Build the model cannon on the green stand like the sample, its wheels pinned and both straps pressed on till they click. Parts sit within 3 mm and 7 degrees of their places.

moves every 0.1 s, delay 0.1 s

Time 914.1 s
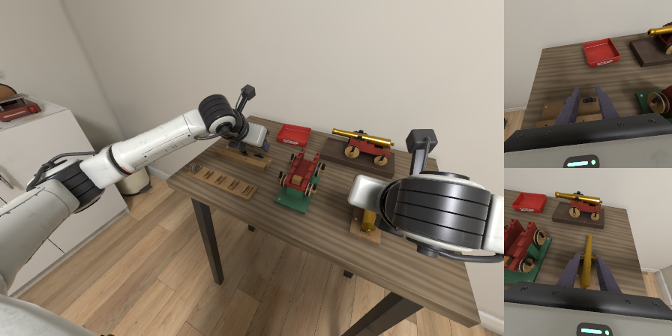C540 R568586321536567565588500452040e613541247 L507590383536568564587499452040e417567312 E522539

hold
R501507500 L500506500501501500488
R501515500 L500513500
R500516500 L500514500
R500513500 L500510501
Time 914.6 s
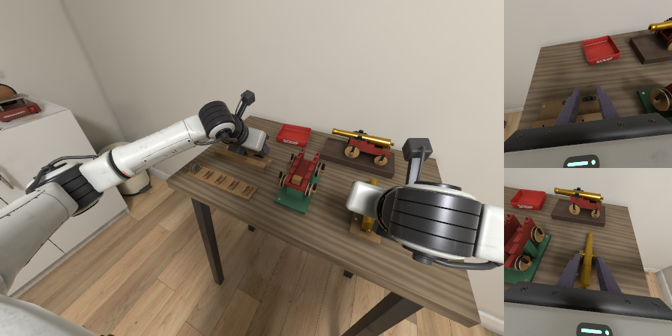C540 R568590321536567565588500452040e613544247 L507595383536568564587500451035e416568311 E522539

R500507500 L500506500
R500502500
hold
R500500500500500500460 L500500500500500500472
hold
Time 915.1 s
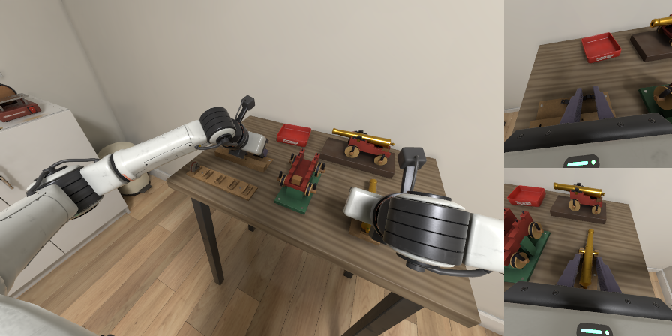C540 R568592321536567565588500452040e613545247 L507596383536568564587500451018e416569311 E522539

hold
hold
hold
hold
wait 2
R500491500
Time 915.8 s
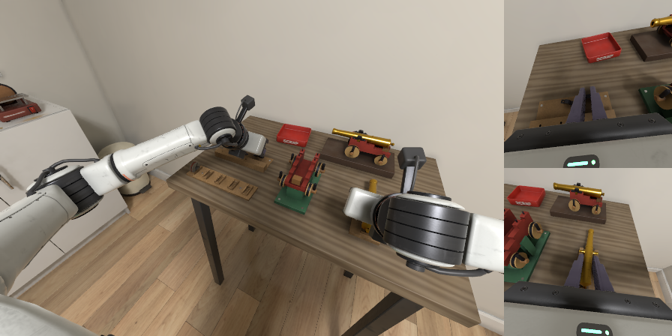C540 R568592321536567565588500452023e613545247 L507596383536568564587500451013e416569311 E522539

R498481502
R488473508
R478472514
R469470521e472483526
R467470523e468480526
